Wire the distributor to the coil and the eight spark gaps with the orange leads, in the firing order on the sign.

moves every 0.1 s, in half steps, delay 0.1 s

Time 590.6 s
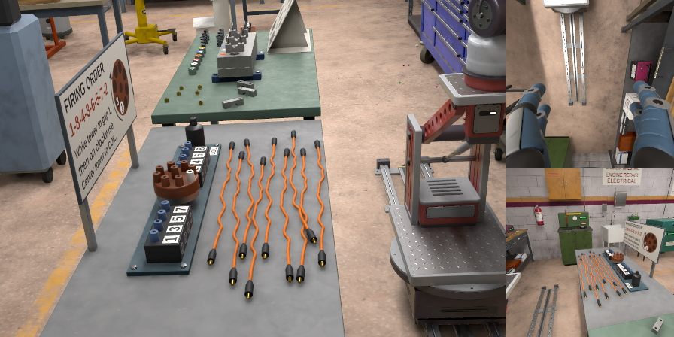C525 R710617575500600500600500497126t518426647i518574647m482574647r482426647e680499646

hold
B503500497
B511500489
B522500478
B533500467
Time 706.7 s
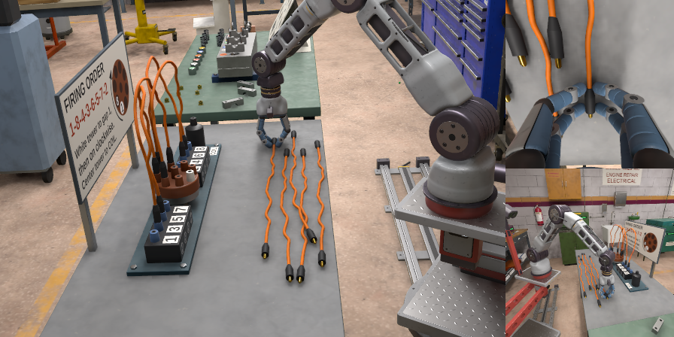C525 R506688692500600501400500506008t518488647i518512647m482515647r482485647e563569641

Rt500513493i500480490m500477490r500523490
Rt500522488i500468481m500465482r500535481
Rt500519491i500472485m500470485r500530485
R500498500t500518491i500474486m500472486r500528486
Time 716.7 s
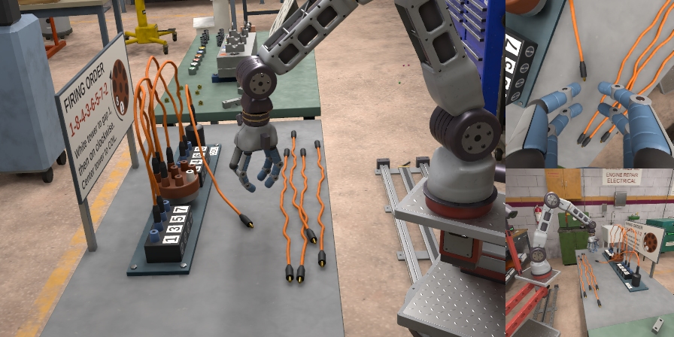C525 R495661570494600507588503547025t518480646i518520647m482520647r482480647e578548584

R503518489
hold
hold
R487520513500498500500
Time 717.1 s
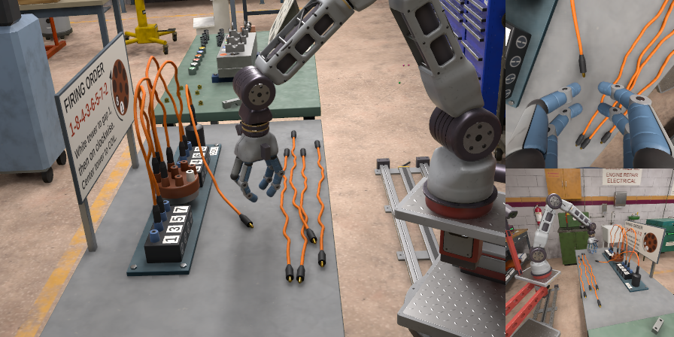C525 R495664568496600507588500547025t518480646i518520647m482520647r482480647e574550581

R475542525500494500500
R463564535500494500500
R460570539501494502500
R466570532501494502500
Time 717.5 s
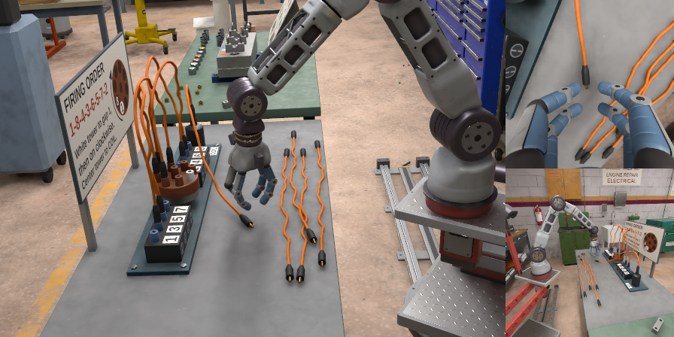C525 R490674573496600507586500550025t518480646i518520647m482520647r482480647e567553582

R477560520
R489546510
R497532505
R501520502
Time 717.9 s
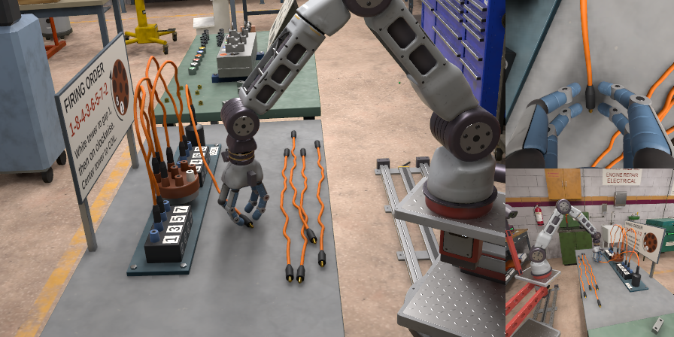C525 R485685577495600507585500552025t518480646i518520647m482520647r482480647e558559583

R500512500
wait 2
R500500500
hold
Rt500501500i500498500m500498500r500502500
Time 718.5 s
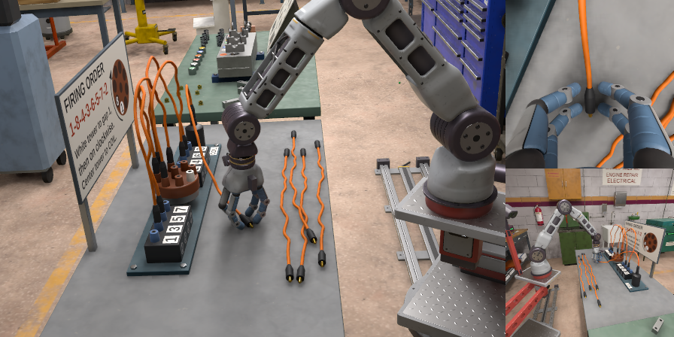C525 R485688577495600507585501552024t518480646i518520647m482520647r482480647e556560583

Rt500505500i500495500m500495500r500505500
Ri500495500
Rt500505500i500495500m500495500r500505500
Rt500505500i500495500m500495500r500505500
Rt500505500i500495500m500495500r500505500
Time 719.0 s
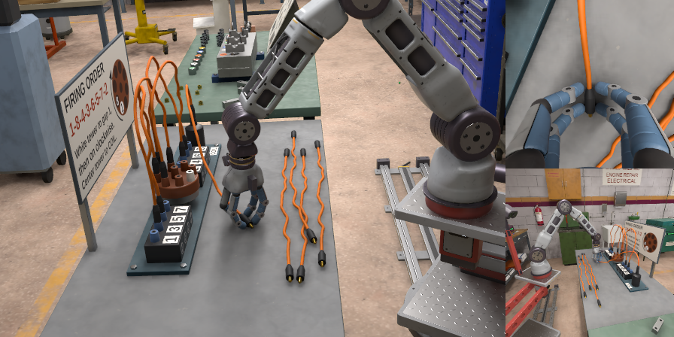C525 R485688577495600507585501552014t518485646i518515647m482516647r482485647e556560583

Rt500505500i500495500m500500499r500500499
Rt500505500i500494500m500500499r500500499
Rt500505498i500492497m500490497r500510497
Rt500514493i500478489m500476490r500524490
